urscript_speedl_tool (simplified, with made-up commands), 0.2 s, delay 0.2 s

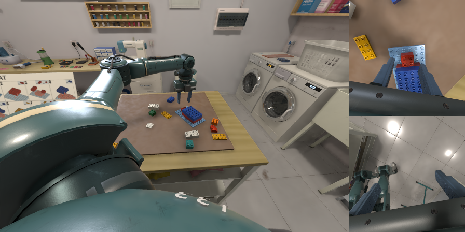R 485 229 -183, 0 100 0, 71 0 -71, 110. L 54 372 558, 0 100 -2, 96 0 27, 49. Base. Head 45 41. Camera 458, 0 66 75, 100 0 0

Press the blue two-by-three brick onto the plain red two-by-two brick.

right: speedl(in_tool([0.000, 0.000, 0.000, 0.00, 0.00, 0.00]), a=5)
right: rq_move(0)
left: speedl(in_tool([0.098, -0.056, 0.015, 0.01, 0.02, 0.71]), a=5)
left: rq_move(190)
set_base([0.000, 0.000, 0.00])
set_head([0.00, 0.00])
